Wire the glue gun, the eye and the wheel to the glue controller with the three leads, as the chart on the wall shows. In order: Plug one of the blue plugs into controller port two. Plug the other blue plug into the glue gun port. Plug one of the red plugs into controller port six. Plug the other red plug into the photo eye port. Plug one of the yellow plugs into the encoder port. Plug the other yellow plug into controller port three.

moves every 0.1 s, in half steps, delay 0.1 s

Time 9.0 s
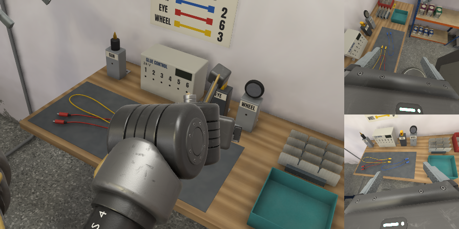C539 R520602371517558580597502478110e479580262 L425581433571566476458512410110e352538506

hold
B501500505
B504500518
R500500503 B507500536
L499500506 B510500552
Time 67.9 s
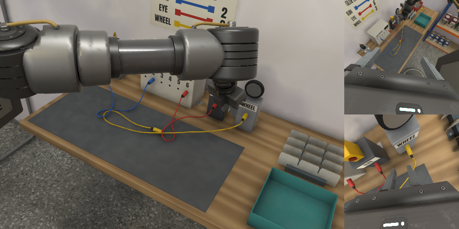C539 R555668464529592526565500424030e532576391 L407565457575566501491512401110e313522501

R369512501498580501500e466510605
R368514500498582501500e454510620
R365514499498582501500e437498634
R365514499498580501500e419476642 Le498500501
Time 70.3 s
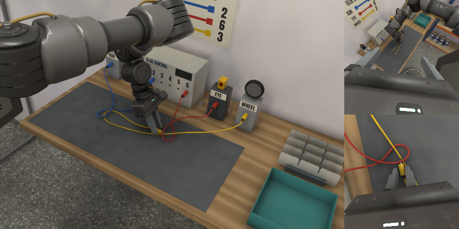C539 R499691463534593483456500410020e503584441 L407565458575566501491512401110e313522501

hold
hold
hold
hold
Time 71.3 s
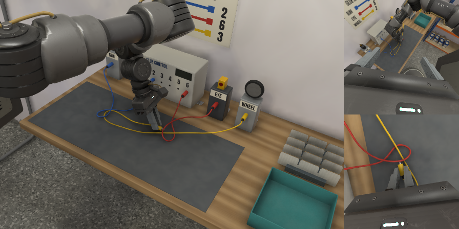C539 R499687464534593485460500408013e504581441 L407566458575566501491512401110e313522501

R486428546500448500500
R484442550500436500500
R482462551500430500500
R484482550500426500500
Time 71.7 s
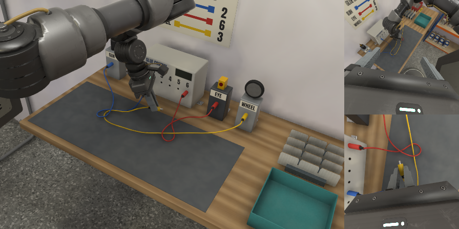C539 R496673473537593498494500400013e502569443 L406565458575566501491512401110e313522501

R486492549500424500500e519498482
R483496546501424502500e532520473
R482498544501426502500e536524468
R484502548502428499500e527512472
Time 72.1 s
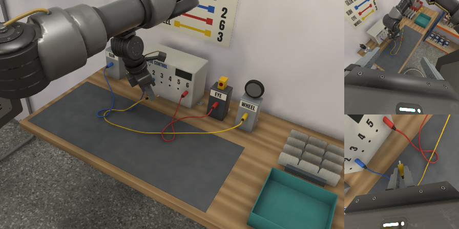C539 R493670483533593517546500411013e505568440 L406566458575566501491512401110e313522501

R487506548502432499500e520508479
R496512549500446500500e511506488
R506518550501460502500
R514524544501478502500
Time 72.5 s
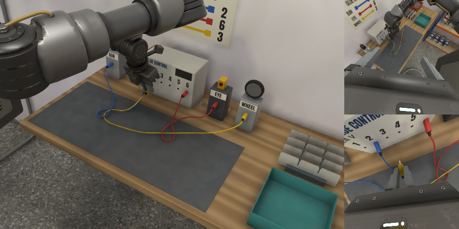C539 R490671491523593529579500438013e509570436 L407565458575566501491512401110e313522501

R518520536500492500500
R514512527500498500500
R509504516
hold
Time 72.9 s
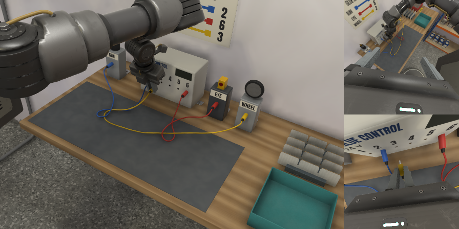C539 R493675501519593532586500450013e508573437 L407566458575566501491512401110e313522501

hold
R500500500
hold
hold
R505500507
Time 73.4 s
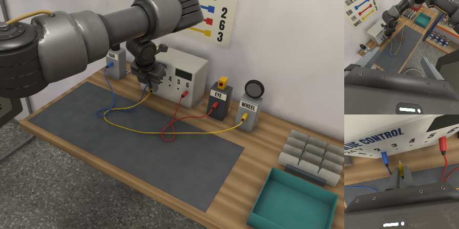C539 R494675502519593532586500450013e508574438 L407565458575566501491512401110e313522501

R508500514
R513500522
R517500527
R517500527
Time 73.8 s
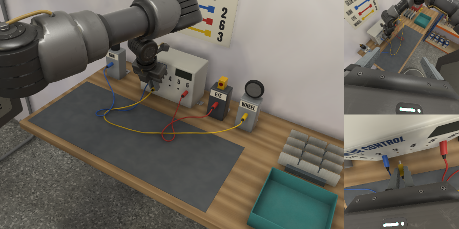C539 R495675504519593532586500450013e507574438 L407565458575566501491512401110e313522501

R514500524
R512498521
R512498521
R512498521e497512502
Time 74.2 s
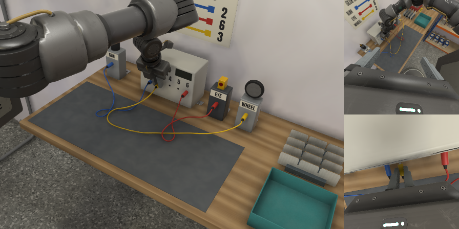C539 R498675509518593532586500450013e505575440 L406565458575566501491512401110e313522501

R512500521e498514501
Re500510500
R511500516
hold
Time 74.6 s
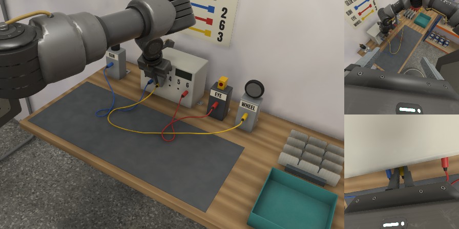C539 R499675510518594531587500450013e504577441 L406565457575566501491512401110e313522501

hold
R508500511
R505500507
R501500502
R499500498
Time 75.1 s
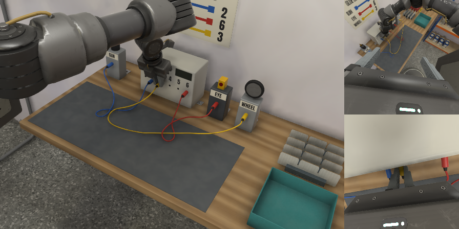C539 R499675510518593531586500450013e505577441 L406565457575566501491512401110e313522501

hold
hold
hold
hold
R499500498500500500513
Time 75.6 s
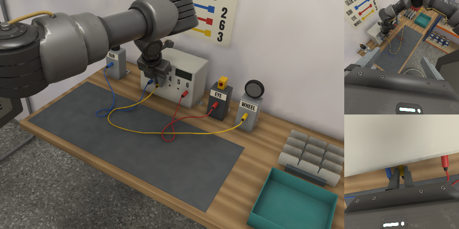C539 R499675510519593532586500450013e506577440 L407565458575566501491512401110e313522501

hold
hold
R499498498
hold
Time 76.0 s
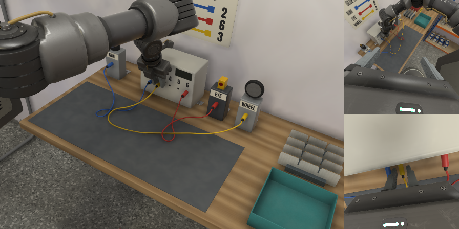C539 R499676510519593532586500450026e506577440 L407566458575566501491512401110e313522501

R498492497
R495482493
R492464486
R487450475500500500540
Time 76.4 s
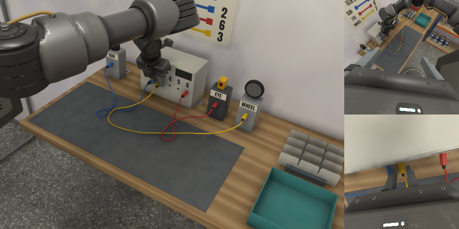C539 R498674509519593532586500450026e506576439 L407566458575566501491512401110e313522501

R478436462500500500540
R470428450500500500540
R469432446500500500539
R471444447
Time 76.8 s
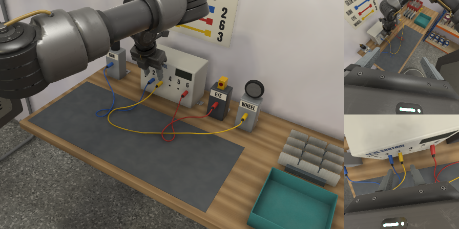C539 R493660500519593533586500450053e510567434 L407566458575566501491512401110e313522501

R477460460
R484476474
R494490487
hold
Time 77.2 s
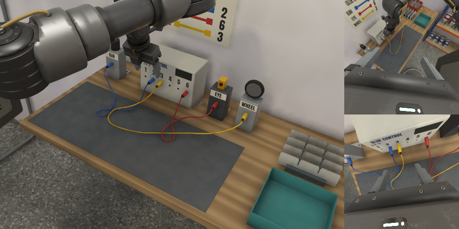C539 R489652493519593533586500450070e513561431 L407565458575566501491512401110e313522501

hold
hold
hold
hold
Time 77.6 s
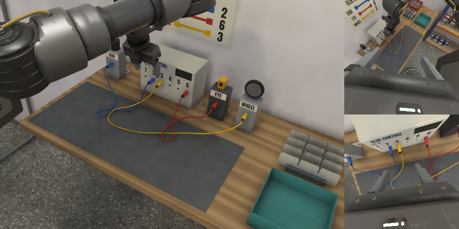C539 R489652493519593533586500450070e513560430 L407566458575566501491512401110e313522501

hold
hold
hold
hold
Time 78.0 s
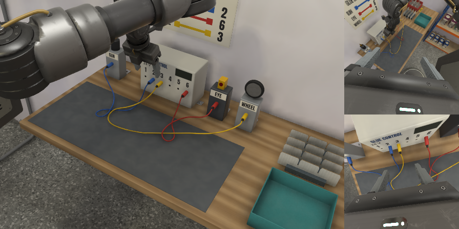C539 R489652493519593533586500450070e513561430 L407566458575566501491512401110e313522501

hold
hold
hold
hold
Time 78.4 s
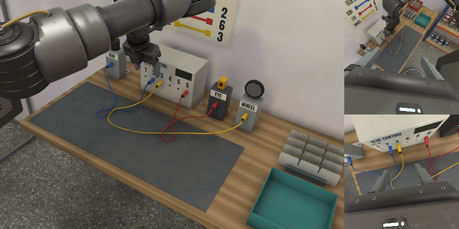C539 R489652493519593533586500450070e513561430 L407566458575566501491512401110e313522501

done
